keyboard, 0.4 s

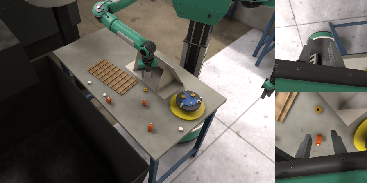R 55 987 962, 1 100 1, 99 -1 10, 43. L 741 1016 827, 0 100 0, -92 0 -39, 35. Base. Camera 2023, 0 76 65, 100 1 0

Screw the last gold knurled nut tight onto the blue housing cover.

R> a3 f39 w14 e16
